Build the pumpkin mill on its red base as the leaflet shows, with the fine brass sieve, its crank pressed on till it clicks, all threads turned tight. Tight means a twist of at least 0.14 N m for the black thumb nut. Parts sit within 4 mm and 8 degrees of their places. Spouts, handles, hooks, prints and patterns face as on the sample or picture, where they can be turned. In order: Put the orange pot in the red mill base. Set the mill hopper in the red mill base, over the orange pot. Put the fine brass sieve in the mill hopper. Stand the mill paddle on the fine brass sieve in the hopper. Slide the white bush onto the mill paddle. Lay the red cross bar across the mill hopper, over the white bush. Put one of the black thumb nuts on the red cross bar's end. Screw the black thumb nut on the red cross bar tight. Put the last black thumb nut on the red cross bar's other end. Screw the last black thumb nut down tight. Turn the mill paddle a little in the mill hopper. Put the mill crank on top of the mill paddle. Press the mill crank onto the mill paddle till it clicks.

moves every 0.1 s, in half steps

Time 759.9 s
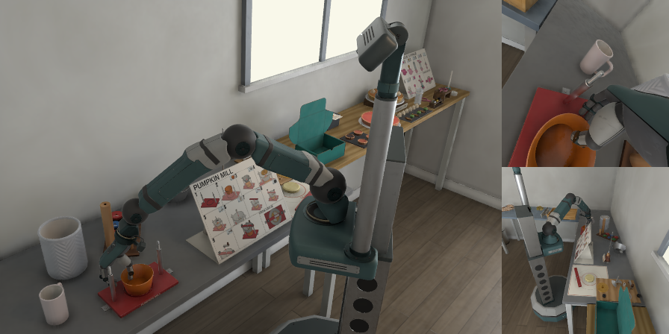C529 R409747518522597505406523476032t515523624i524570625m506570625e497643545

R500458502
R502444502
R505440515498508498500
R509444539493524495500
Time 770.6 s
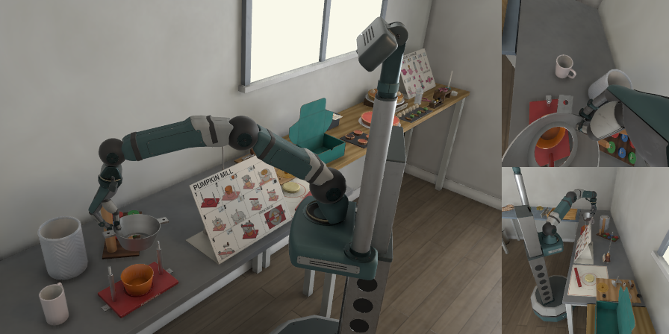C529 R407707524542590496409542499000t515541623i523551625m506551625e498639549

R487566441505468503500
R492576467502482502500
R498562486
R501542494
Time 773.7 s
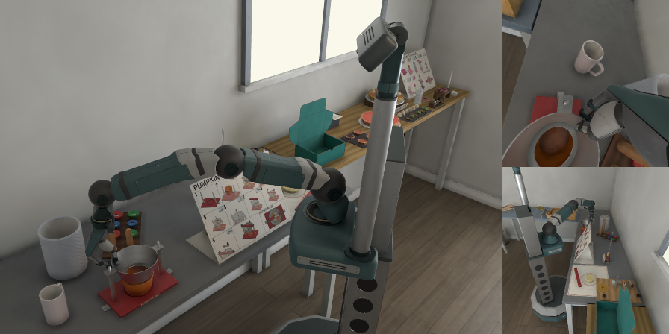C529 R405732518549587506414549486000t515541623i523551625m506551625e489658543

Rt501510496i499495498m500495497
Rt500499500i501501500m500501500
Rt501497500i503503500m501504500
Rt500496500i501505500m500505500
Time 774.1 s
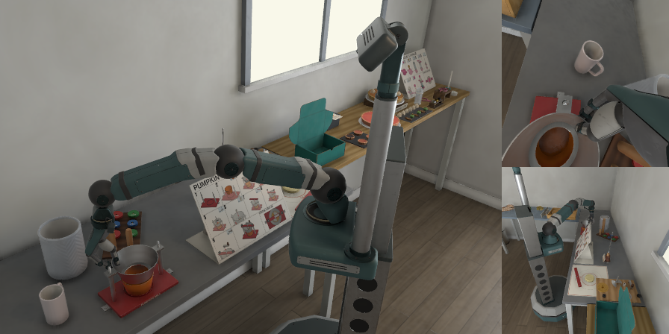C529 R405732518549587506414549486000t515538624i523553625m506553625e489658543

Rt500483500i502518500m500518500
Ri501517500
Rt500489501i501512500
hold
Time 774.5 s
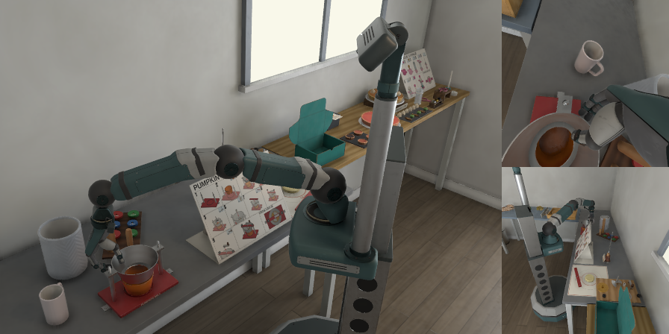C529 R405732518549587506414549486029t515524624i524569625m506568625e489658543

hold
R500496502
R500482502
R502466500
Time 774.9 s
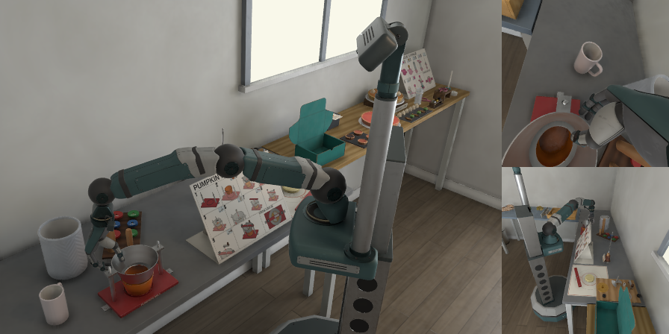C529 R405730518549587506414549486033t515523625i524570625m506571625e489658543

R502448500
R500434502
R497416509
R498406521500502500500
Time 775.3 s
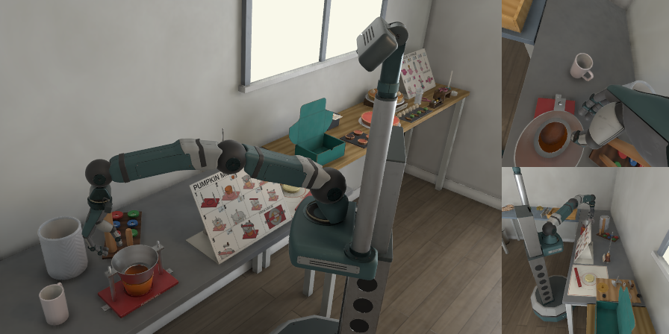C529 R405714519549587506414549486033t515523625i524570625m506571625e490655544

R496412545500508502500
R492424570499512504500
R492446591499514504500
R493468605499516504500
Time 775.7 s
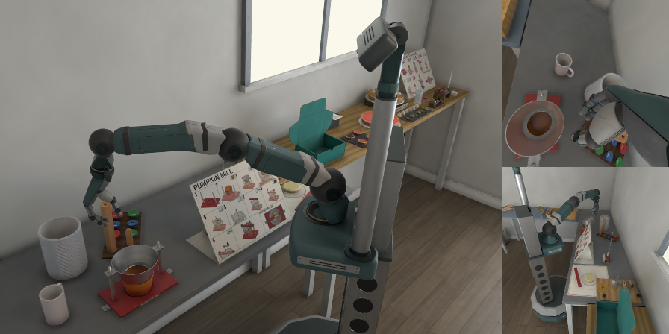C529 R403700535546589501412546494033t515523625i524570625m506571625e492649551

R496486611499518504500
R500496614499518506500
R506502613499518506500
R510504612501518506500
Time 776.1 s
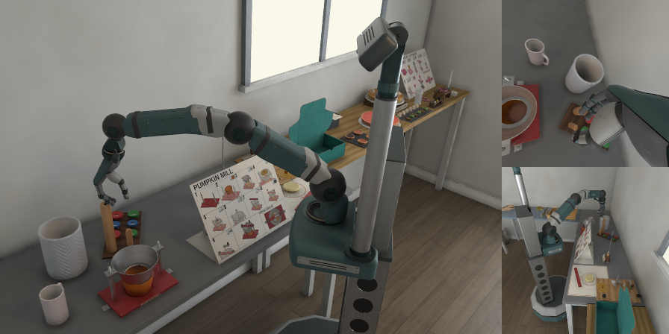C529 R403699559542591495410542507033t515523625i524570625m506571625e496640561

R512504612501518506500
R516504613501518506500
R520504612501518506500
R524504611501518506500
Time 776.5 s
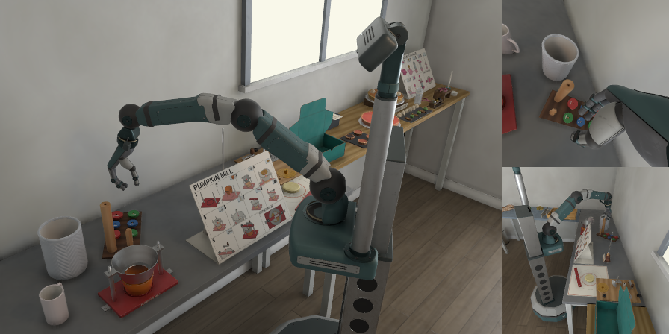C529 R407700582537592490410539520033t515523625i524570625m506571625e501634571

R528504611501518506500
R534504610501518506500
R538504607501518506500
R542504606503518506500
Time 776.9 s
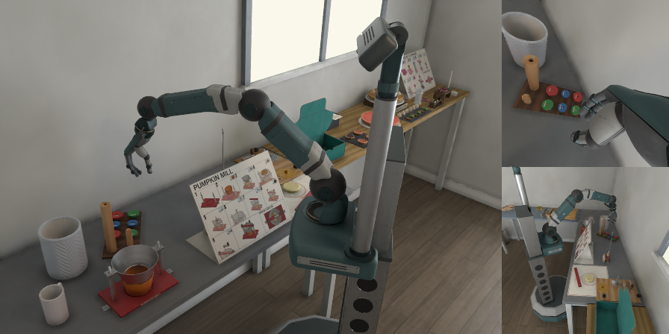C529 R414701605531594486412534533033t515523625i524570625m506571625e507629580

R545504604503518506500
R549504603503520506500
R555504600503520506500
R559506599503518506500
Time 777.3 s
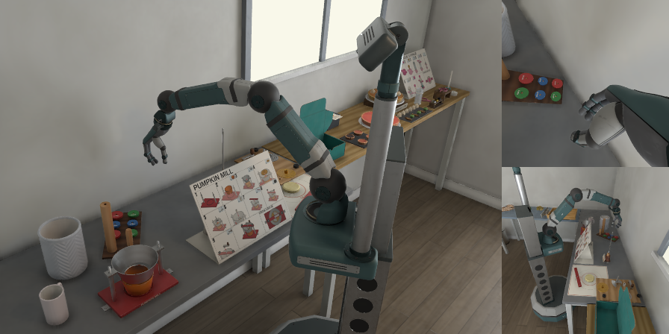C529 R425702627525595484416530546033t515523625i524570625m506571625e514625586

R560504597503518506500
R564504594503520506500
R569504591503520506500
R573506588505518503500
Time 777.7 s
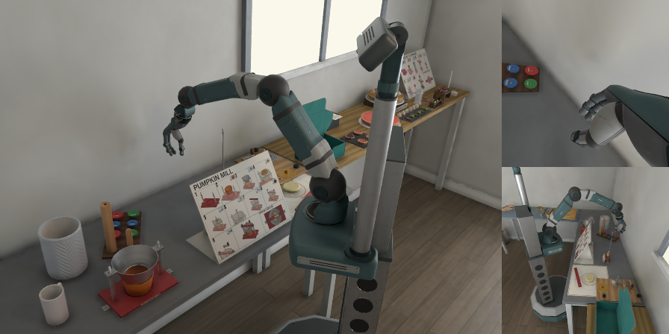C529 R438703646519597483423525559033t515523625i524570625m506571625e522622592

R576504586505518503500
R578504583505520505500
R582504581505520505500
R585506578505520503500
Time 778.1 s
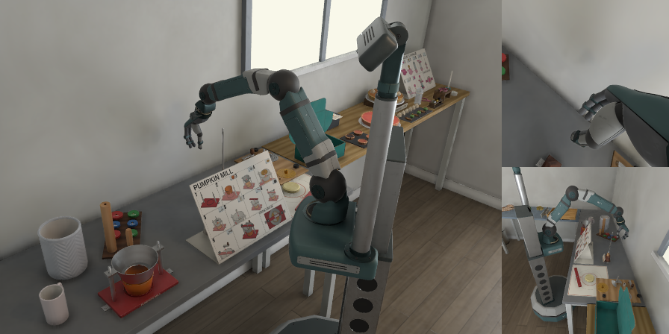C529 R455704664513598484432521570033t515523625i524570625m506571625e530619596

R588506573505518503500
R592504569507518503500
R595504564507520503500
R597504562505520503500
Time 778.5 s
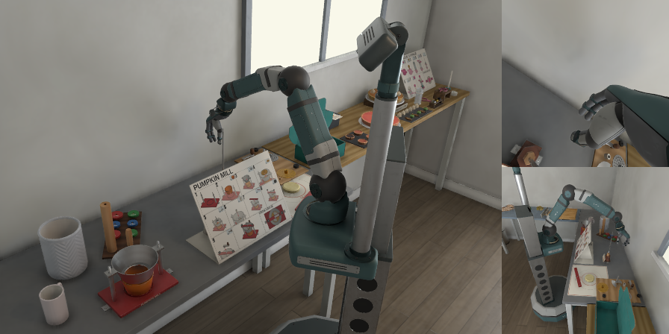C529 R474706678508599486443516580033t515523625i524570625m506571625e538617598

R598506559505520503500
R601506555507520503500
R604506548507520503500
R608506546506520501500
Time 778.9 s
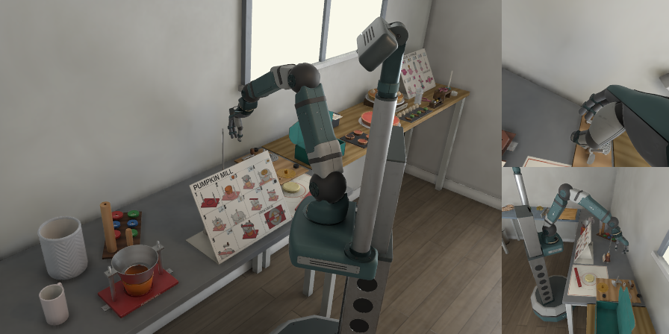C529 R493707688504599489454512588033t515523625i524570625m506571625e546615599

R609504541506520501500
R608504537506522501500
R609506531506522501500
R611508527506520501500
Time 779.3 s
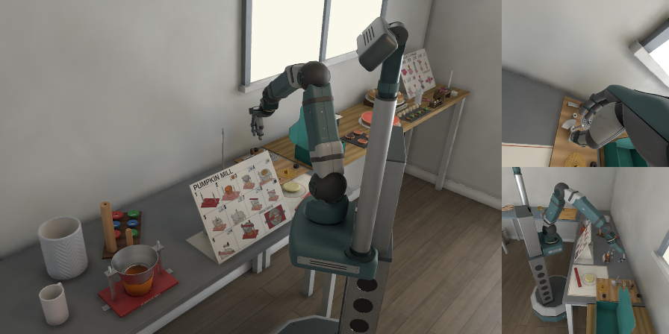C529 R515708696501600493468507595033t515523625i524570625m506571625e553613599

R614512522508520501500
R611522519508520501500
R602540512506520499500
R589562508504516499500
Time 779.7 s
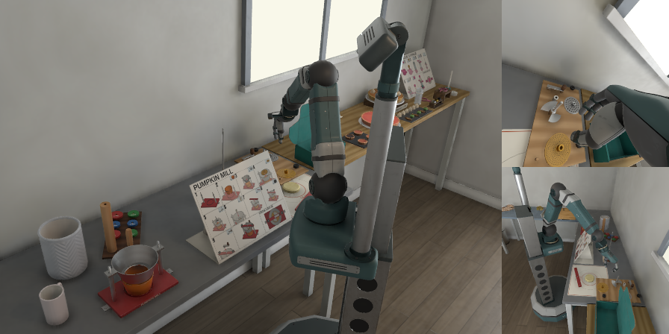C529 R540715700500600498485502599033t515523625i524570625m506571625e559612600

R568584504504512499500
R545598502502508500500
R523600502
R508594501
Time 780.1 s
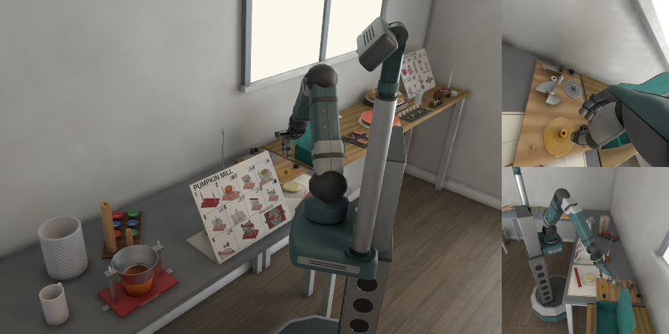C529 R547736700500600499490501599033t515523625i524570625m506571625e561618610

R504570499502500500500
R502544500
R502522500
R500506500
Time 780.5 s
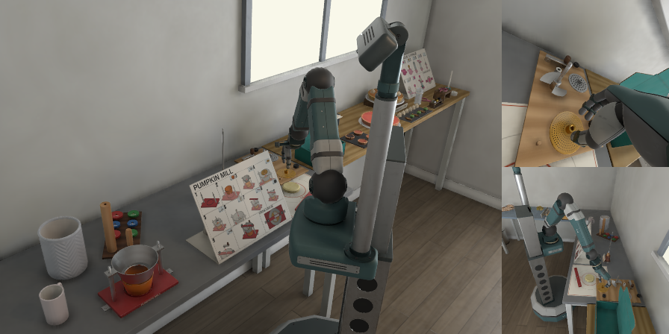C529 R548744701500600500490500599033t515523625i524570625m506571625e560623617

hold
hold
R500510500
R500522498
R500530498
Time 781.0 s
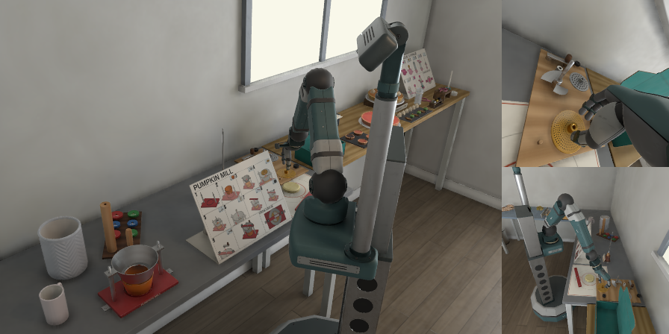C529 R548746700500600500490500599033t515523625i524570625m506571625e560624618

R500532500
R500528500
R500522500
hold
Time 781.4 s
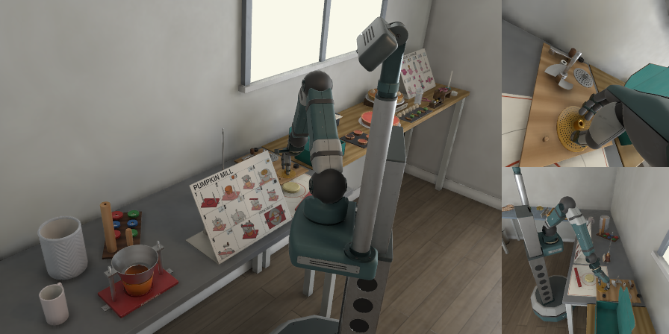C529 R548752700500600500490500599033t515523625i524570625m506571625e560627622

hold
hold
R500500500
Rt500507499i500495500m500496500
hold
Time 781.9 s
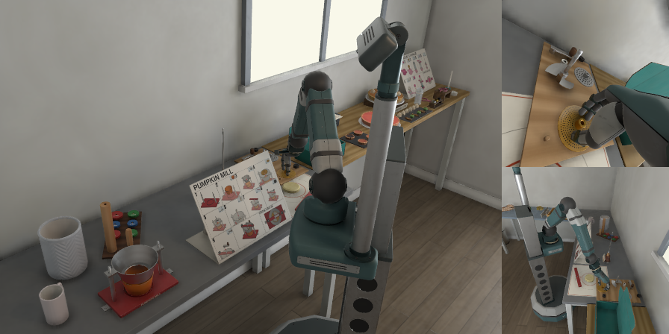C529 R548753700500600500490500599028t515526624i524568625m506569625e560628622

Rt500507500
Ri500495500m500496500
Rt500503500i500495500m500496500
Rt500504500i500495500
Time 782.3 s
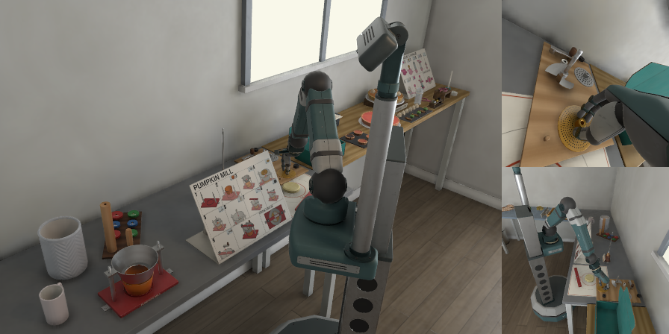C529 R548753700500600500490500599017t515531624i524562625m506564625e560628622

Rt500504500i500495500m500496500
Rt500504500i500495500m500496500
Rt500499500i500495500
Rt500499500i499500500m500496501
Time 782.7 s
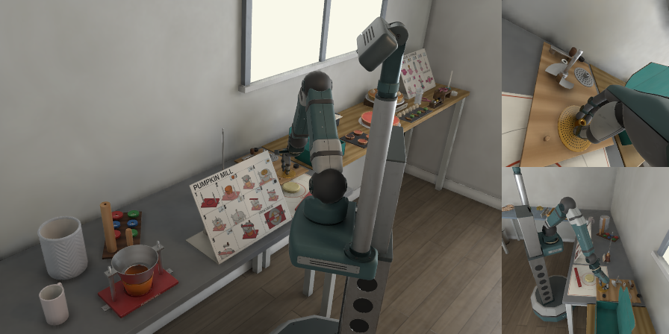C529 R548753700500600500490500599012t515532625i525558626m506560625e560628622

Rt500504499i499498499m501500500
Rt501510498i499497499m500499499
Rt501515496i499494498m500497498
Rt501511497i499495498
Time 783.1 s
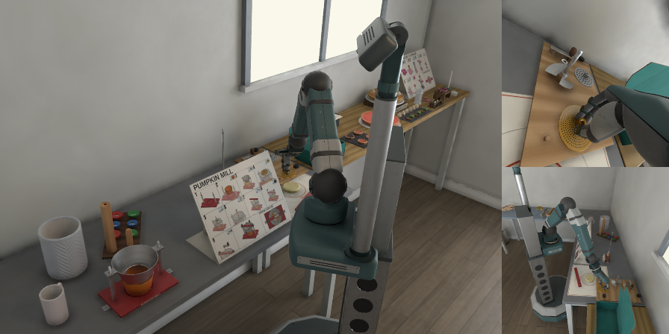C529 R548753700500600500490500599009t515535624i524559626m506561625e560628622

R500498500i499494498
R500486500m500495498
R500472500
R500450500
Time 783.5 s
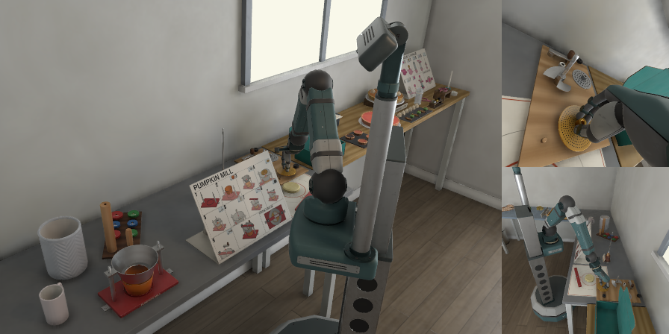C529 R548749700500600500490500599009t515535624i524558625m506561625e560626620

R500432500
R500408500t501511496i498494498m499494497
R500394498t501512496i498493498
R500388500t502513496m500493497
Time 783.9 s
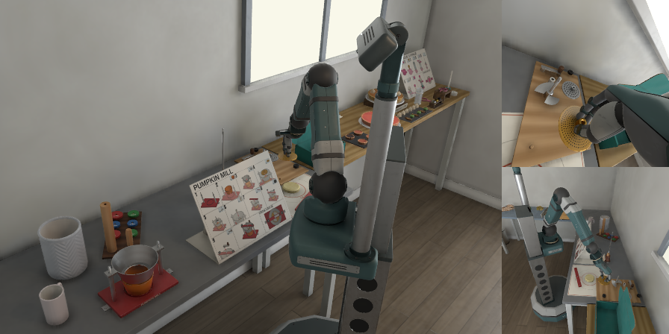C529 R548728700500600501490499599009t515535624i524558626m506560625e561617609

R500388500
R500388500
R500388500
R500388500
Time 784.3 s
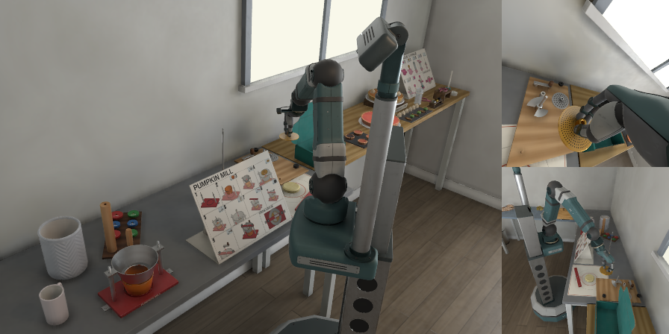C529 R548704700500600500490500599009t515535624i524558626m507560625e563610596

R500388500
R500388500
R500386502
R496388501
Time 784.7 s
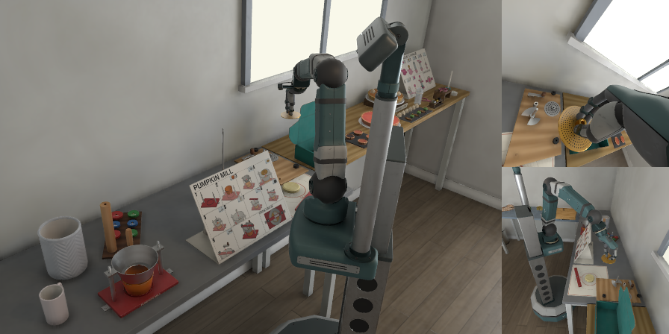C529 R548682700500600500490500599009t515535624i524558626m507560625e564607587

R486392499500496500500
R460404495500492500500
R436420493500486500500
R412450487500482500500
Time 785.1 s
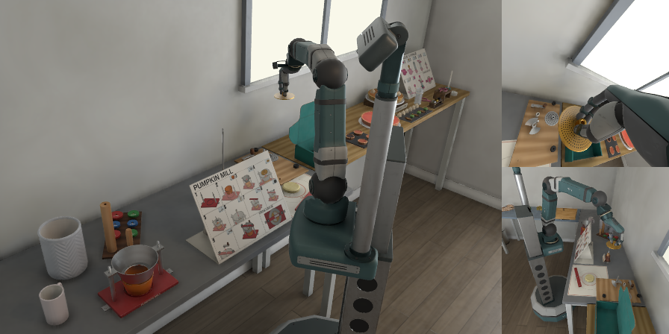C529 R538660699500600501482499598009t515535624i524558626m507560625e563606584

R397480482500480500500
R390502475500478500500
R389514469500478500500
R390518465500478500500
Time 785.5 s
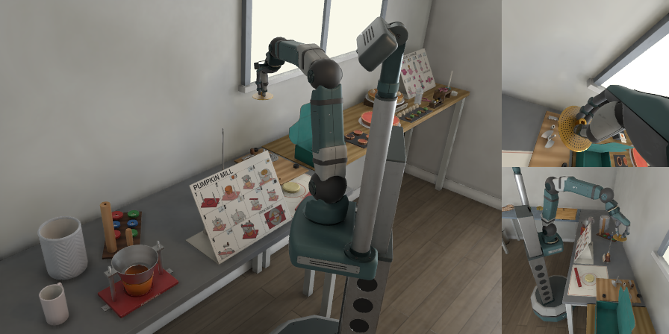C529 R515661694500600500466500594009t515535624i524558626m507560625e559606584

R391520461500478500500
R392522454500478500500
R393522450500478500500
R397520446500478502500
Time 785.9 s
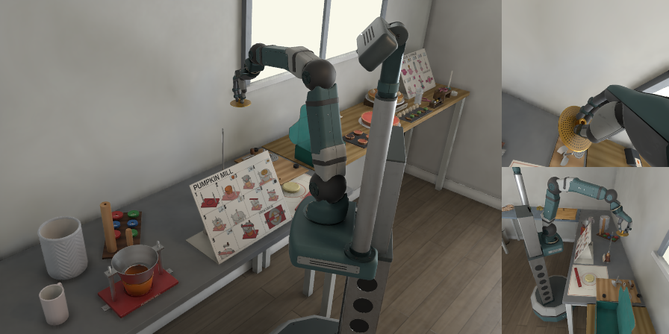C529 R493665684500600500450500587009t515535624i524558626m507560625e555607584

R398520441500478502500
R401518437500478500500
R405518434500478500500
R408520429500478500500
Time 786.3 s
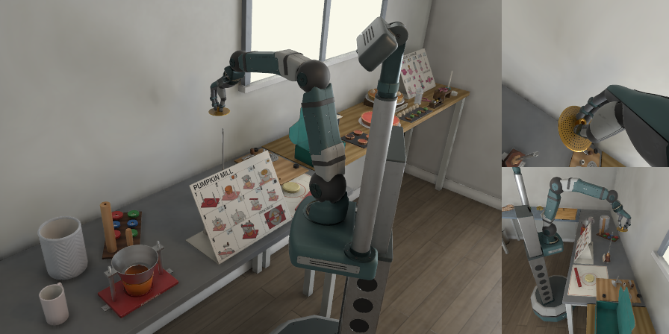C529 R473669671500600500436500577009t515535624i524558626m507560625e550607583

R409520425500478500500
R413520422500478500500
R416520420498478500500
R422518415498480502500t500512496i499494498
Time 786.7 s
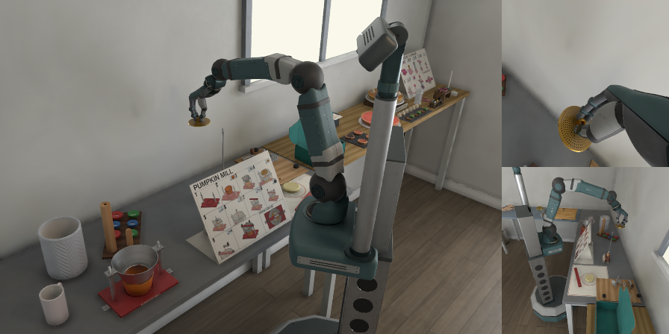C529 R455674655501600500424501566009t515535624i524558626m507560625e546608581

R425518412500478502500
R429518409500478500500
R430518407500478500500
R436518404500478502500
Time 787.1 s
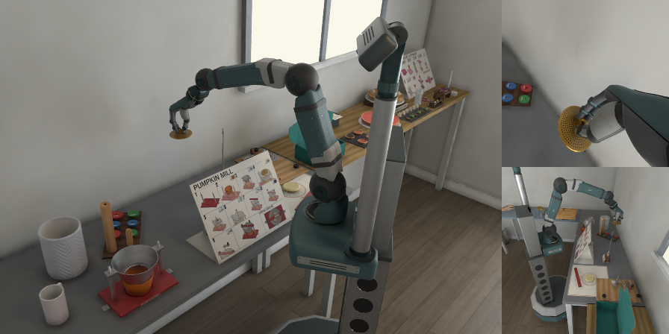C529 R441678636500600500415500552009t514535624i524558626m507560625e541609578

R441518401500480502500
R445518398498480500500
R447520396498478500500
R453520395500478500500
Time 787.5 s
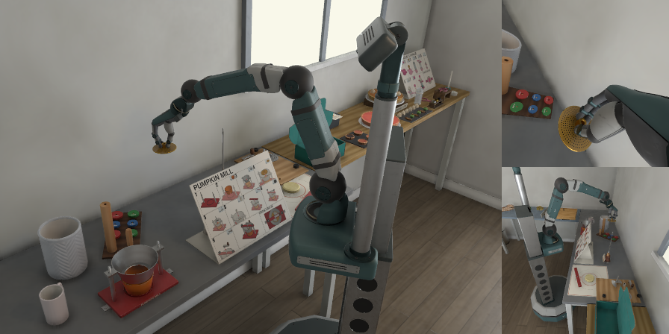C529 R429682615500600500407500538009t514535624i524558626m507560625e538609575

R458518394500478500500
R462518391500478500500t502512496m499493497
R466518390498480500500
R470518390498480500500
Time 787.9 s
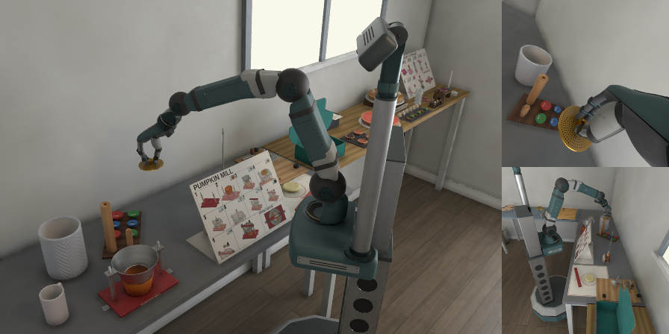C529 R421686592500600500403500523008t515535624i524558626m506560625e534610571

R473518387500478502500
R479518386500478502500
R486518387498480500500
R490518386498480500500
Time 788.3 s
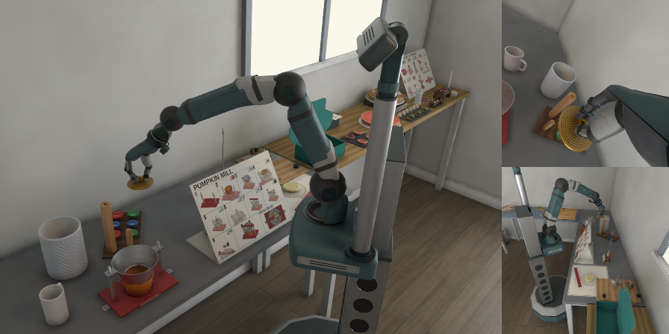C529 R417690569500600500400500507008t515536624i524558626m506560625e531611565

R493518385500478500500
R499518384500478500500
R502518386500480500500
R506524387498480500500
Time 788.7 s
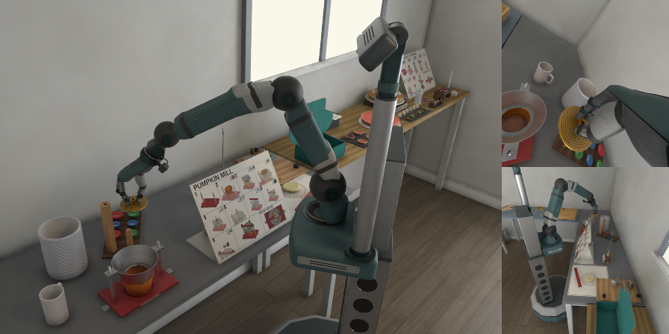C529 R417695545500600500400500490008t515536624i524558626m506560625e529612560

R511532390500480500500
R514550398500482500500
R514566410498484500500
R514584432498488500500
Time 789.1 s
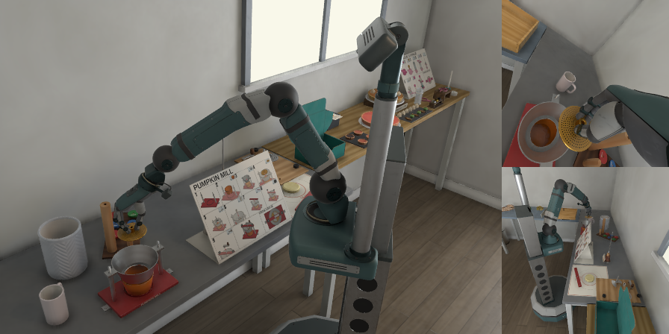C529 R420707525500600500403500477008t515536624i524558626m506560625e525615553

R512596453500492500500
R506600475500496500500
R502594489
R502570498
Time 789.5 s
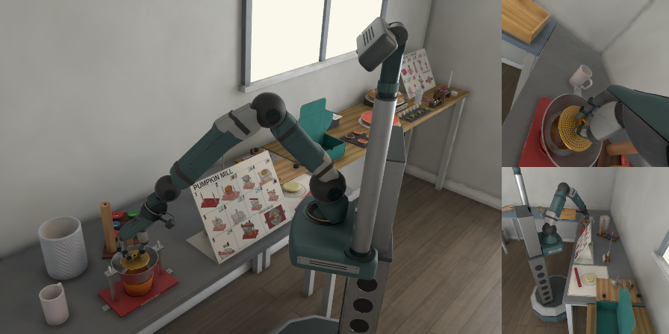C529 R421728520500600500403500475008t515536624i524558626m506560625e516621549

R502544500
R502520500
hold
hold
R500498500500500500500
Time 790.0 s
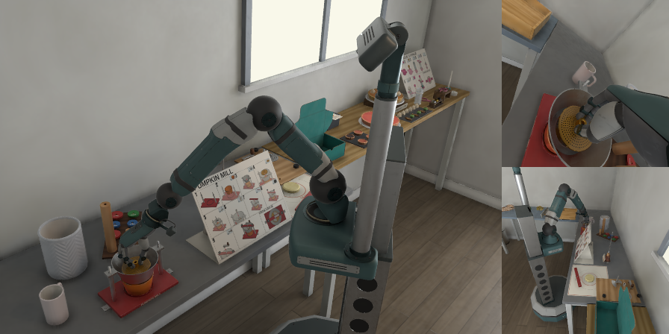C529 R421732520500600500403500475008t515536624i524558626m506560625e514623548

hold
hold
R500506502498502502500
R502512502496504503500
R502518502496504503500
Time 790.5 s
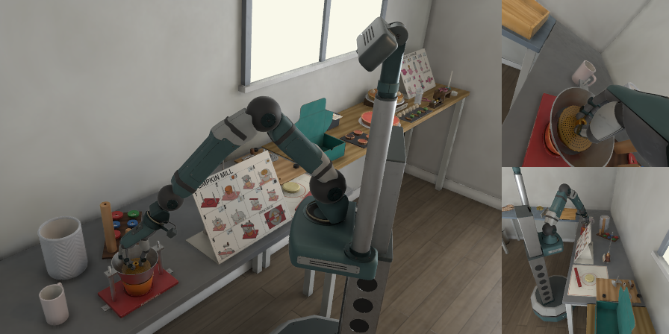C529 R421734520499600498403498476008t515536624i524558626m506560625e513623548

R502520502496504503500
R502516500
R502512500t503512497
hold
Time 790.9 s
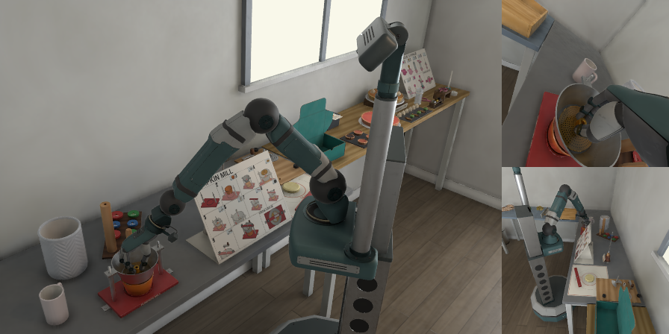C529 R421737520498600497403497478008t515535624i524558626m506560625e512625548

R500502500
hold
hold
R500500502t501506498i499497499m500497499
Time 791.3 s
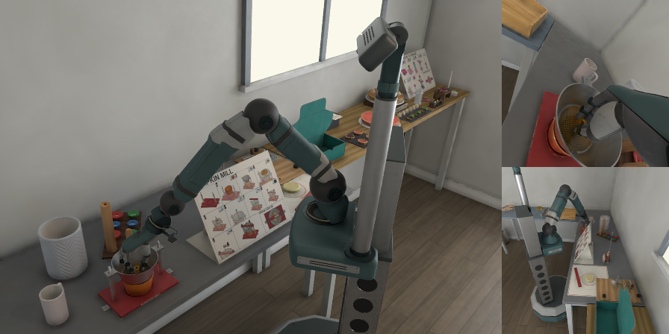C529 R421737520498600497403497478008t516535625i524558626m506560625e511625548

Rt500499500i500499500m500499500
R500500500t500498500i500502500m500502500
Rt500496500i500504500m500504500
Rt500490500i500512500m500511500
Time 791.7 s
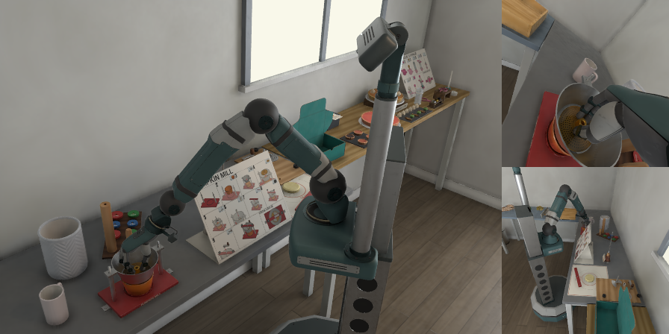C529 R421737520498600497403497478015t515532625i525561626m506563625e511625548

Rt500489499i499513499m500512500
Rt500493499i499508499m500506500
Rm501500500
Ri500499500m500498500
hold
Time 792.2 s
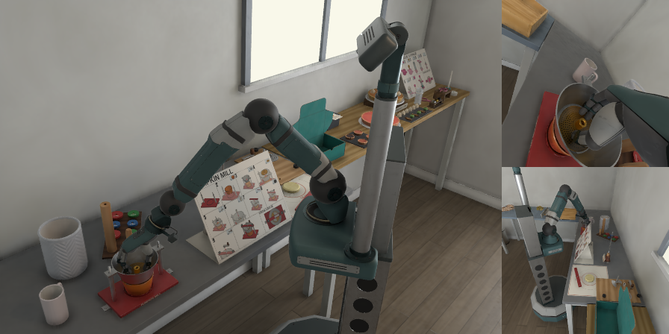C529 R421737520498600497403497478032t515524624i524571625m507570625e511625548

R500490500
R500474500
R500456500
R500442500
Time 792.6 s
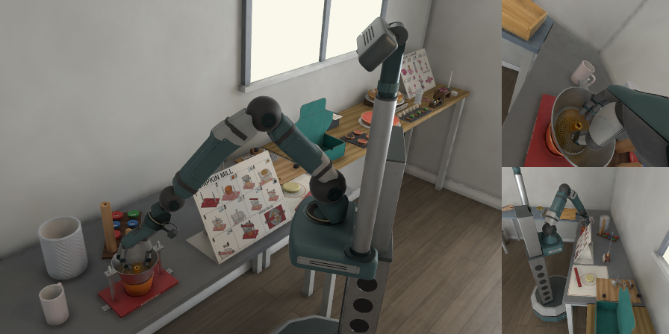C529 R421732520498600497403497478031t515523624i524570625m506570625e514623549

R498434511500502500500
R492432526500506500500
R485440552500510498500
R480458581500516498500
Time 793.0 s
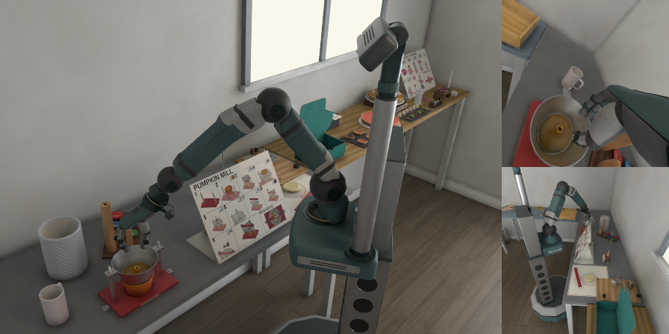C529 R420720524498600497402497480031t515523624i524570625m506570625e520618552

R478474602500518500500
R479482609500520500500
R482486613502520500500
R486490614502520500500
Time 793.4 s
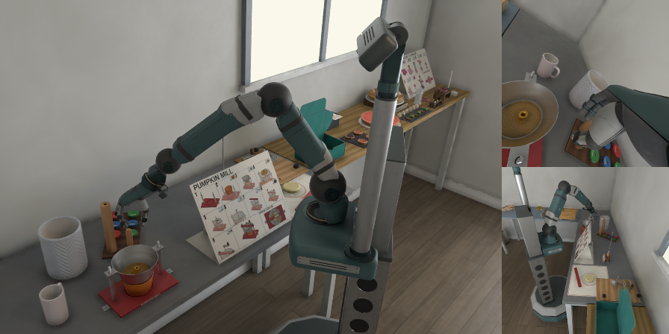C529 R415714548498600497400498496031t515523624i524570625m506570625e521617559

R492492615500520500500
R499490616500520500500
R503490615502520500500
R505490615502520500500
